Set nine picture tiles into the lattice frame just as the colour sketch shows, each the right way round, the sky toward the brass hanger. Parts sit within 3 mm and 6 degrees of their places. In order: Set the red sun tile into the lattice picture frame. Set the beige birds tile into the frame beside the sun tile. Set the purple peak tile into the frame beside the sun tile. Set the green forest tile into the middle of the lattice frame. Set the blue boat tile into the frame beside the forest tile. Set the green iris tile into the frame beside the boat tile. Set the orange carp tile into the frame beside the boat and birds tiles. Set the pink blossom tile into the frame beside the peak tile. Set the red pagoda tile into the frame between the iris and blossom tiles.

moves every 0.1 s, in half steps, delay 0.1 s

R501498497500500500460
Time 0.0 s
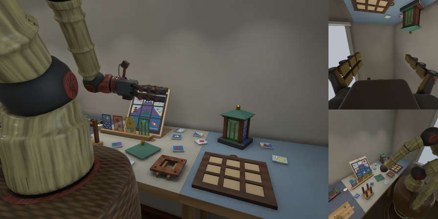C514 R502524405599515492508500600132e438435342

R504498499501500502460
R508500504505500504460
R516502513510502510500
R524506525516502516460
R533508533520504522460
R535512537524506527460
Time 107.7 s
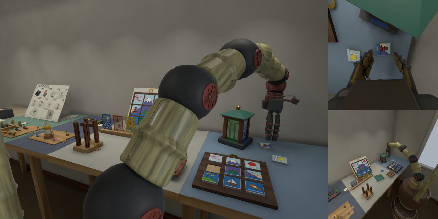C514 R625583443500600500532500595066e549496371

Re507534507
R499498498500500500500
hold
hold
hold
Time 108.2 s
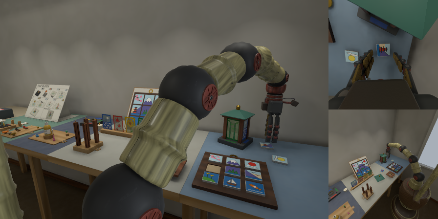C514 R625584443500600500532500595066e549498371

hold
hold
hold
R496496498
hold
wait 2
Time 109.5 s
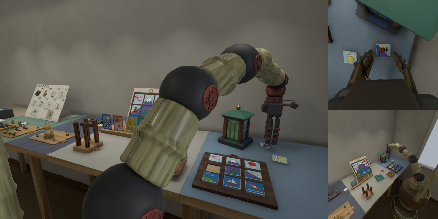C514 R625588443500600500531500595066e550499371

R497522499500498500476
R497516499
R497512499502500499500
R496506498
Re505528504
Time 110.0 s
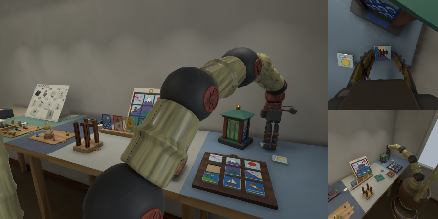C514 R625594443500600500531500595062e550501372

R498496497
hold
hold
hold
hold
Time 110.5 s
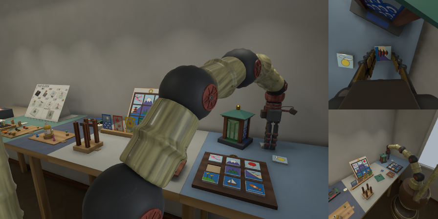C514 R625594443500600500531500595051e550502372

hold
hold
R497498499
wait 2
R497488499
R495472496
R489446491502500496500
R479426480507500493500
R465428466511500488500
R451440454516502484500
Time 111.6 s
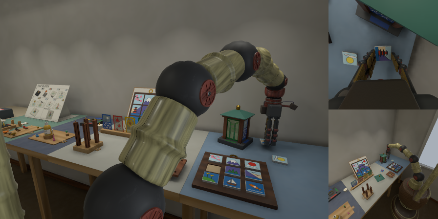C514 R624586442503600502531497595051e547495368

R442456448519502482500
R433462444521502478500
R423472441523502477500
R410482440525502476500
R405488439526504477500
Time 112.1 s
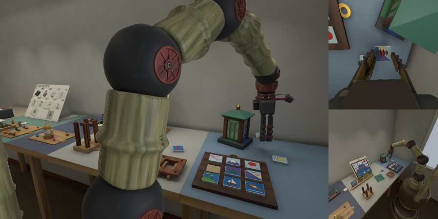C514 R609576429520596519530475592051e524471347

R399496441522504482500
R397500442516502491500
R394504442502502506500
R394504442488502518500
R393506443479502526500
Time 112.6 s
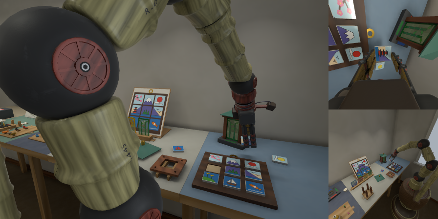C514 R584575414532589533528457586051e500461326

R393508443473502531500
R393514440471502532500
R394520442468502532500
R406528448470502528500
R422534457474502523500
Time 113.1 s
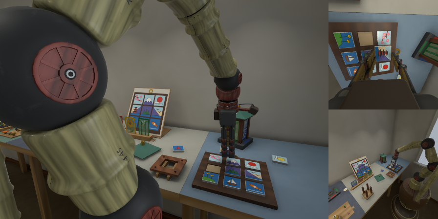C514 R557579400511598513537483591051e493457320

R451536471483502514500
R474530484491500508500
R491516494
Re525462536
Re523460533
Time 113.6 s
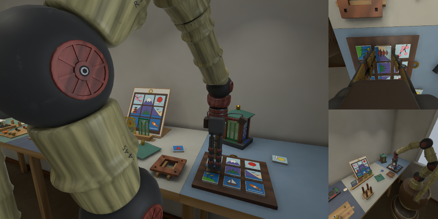C514 R546587393500600500539500592051e494458324

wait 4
R502498499
hold
R502498499
hold
hold
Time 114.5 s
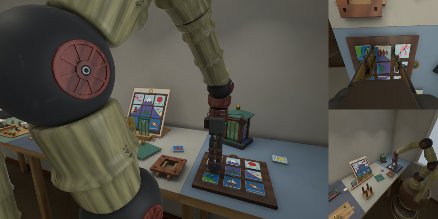C514 R546587394500600500539500592051e494458324

R499502498
R499508498
R499512498
R499510498
R499508498
R499508498500500500500
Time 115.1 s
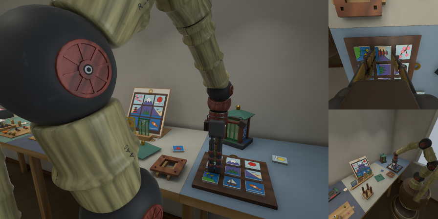C514 R546590394500600500539500592051e495459325

R499506498
R499504498500500500510
R499502498500500500505
R499500498
hold
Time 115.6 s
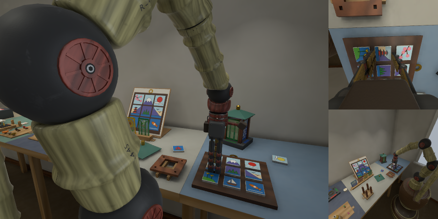C514 R546591394500600500539500592053e496459326

hold
hold
hold
hold
R501488497
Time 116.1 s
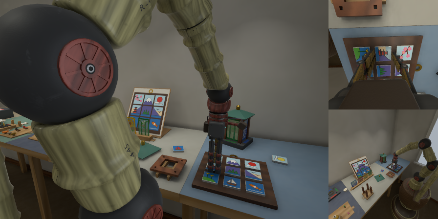C514 R546591394500600500539500592056e496459326

R501474497502500499524
R502454499508500494500
R503438501515500490500
R514418510522500482500
R527406518527500479500
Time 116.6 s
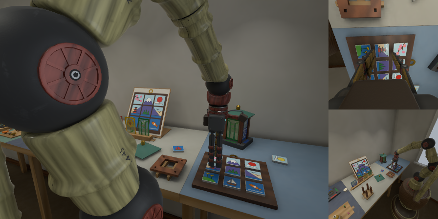C514 R546582394505600506539492592058e492457320

R533406523527500479500
R534420521524500481500
R527442518517500486500
R518462512512500489500
R508480504
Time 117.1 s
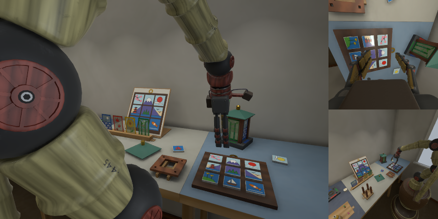C514 R554563399520595525535469588080e482455307

hold
hold
hold
hold
hold
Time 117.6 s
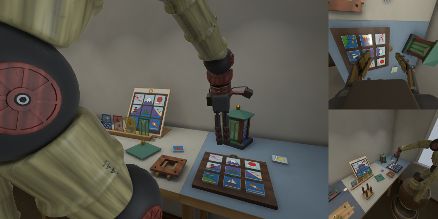C514 R554562400521594527535467588080e481455306

hold
hold
hold
hold
hold
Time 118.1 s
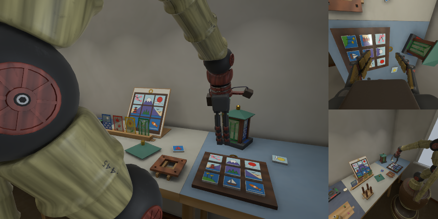C514 R554562400521594527535467588080e481455306

done
